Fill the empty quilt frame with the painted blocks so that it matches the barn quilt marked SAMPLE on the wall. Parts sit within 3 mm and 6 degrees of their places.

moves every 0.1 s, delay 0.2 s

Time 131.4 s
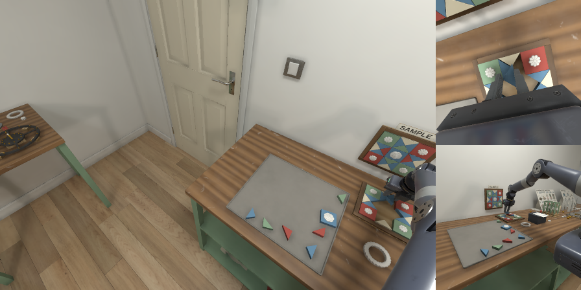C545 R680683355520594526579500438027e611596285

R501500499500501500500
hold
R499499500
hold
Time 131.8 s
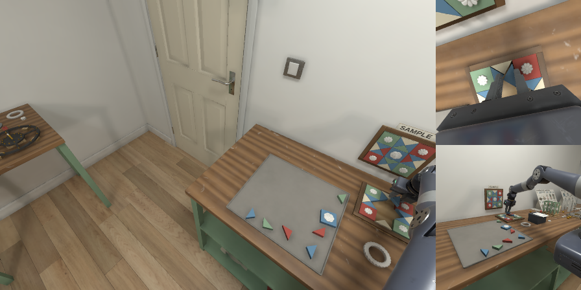C545 R685685354521594526578500438027e613601285

R500501500
R501504500501500499500
R500505500
R500504500500501499500
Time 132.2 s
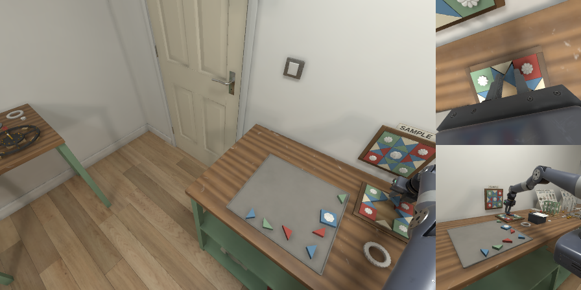C545 R685685354521594526578500438027e613602285

R500504500
R499505499
R499504499
R500503499
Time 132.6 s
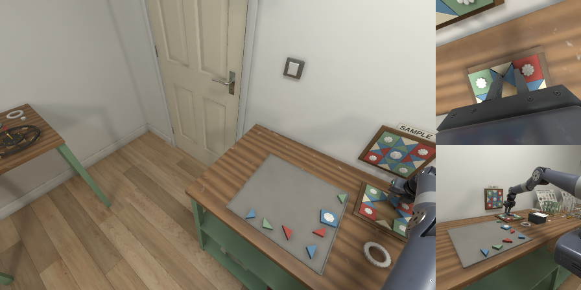C545 R685687355522594526578499437027e613603285

R501502500
R503502501
R504501501
R503501500
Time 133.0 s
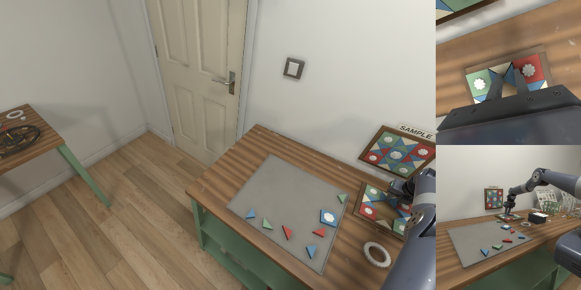C545 R685689355522594526578499437027e613605285

R501499500500500500510
R500499500500500500506
hold
hold
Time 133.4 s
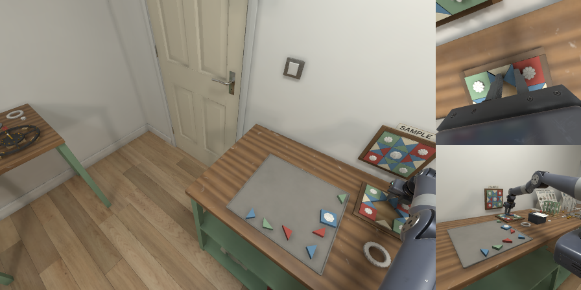C545 R687690355522594526578499437028e614608286

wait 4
R499499499
R498499499
hold
hold
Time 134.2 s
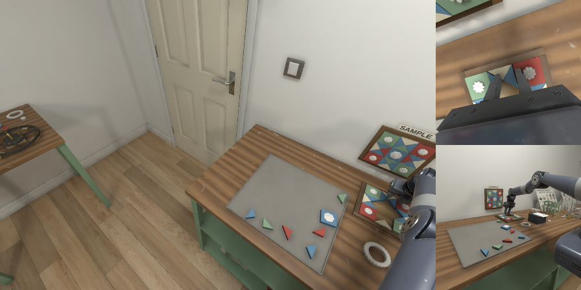C545 R687690355522594526578499437033e614608286

hold
R500494499
R498489499
R491483498
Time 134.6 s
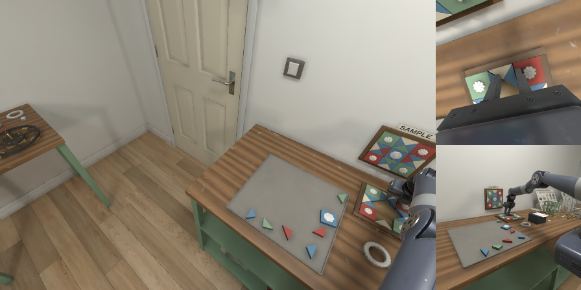C545 R686690355522594526578499437033e614608286

R480480497499500500507
R463485495498500501500
R449495494498499503500
R441499493497499503500
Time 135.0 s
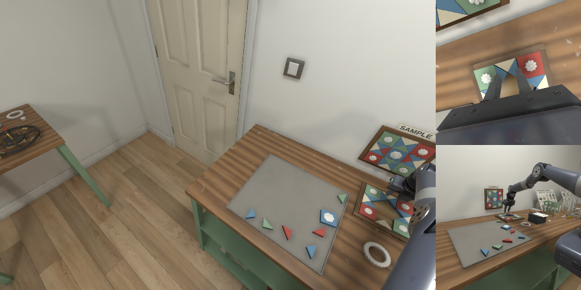C545 R680683355522594525578498437033e611598285

R439500492497500503500
R437500493497500503500
R437500493496500503500
R438500492496500503500
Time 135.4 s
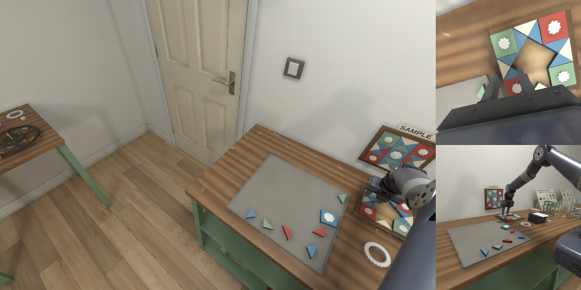C545 R655682352518596522578499437040e601579286

R438500492497500503500
R437500492497500503500
R437500493496499504500
R438500493497499504500
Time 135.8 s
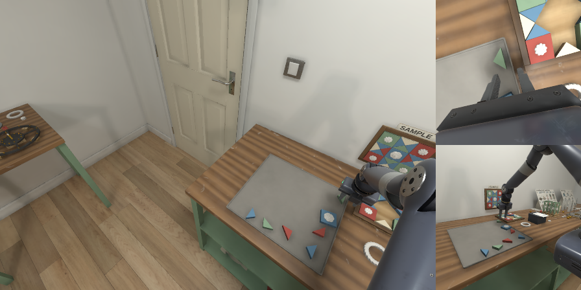C545 R627682349515597517578499437040e588567287

R438500492497500503500
R438499492497500503500
R438499493497500503500
R438500493496500504500
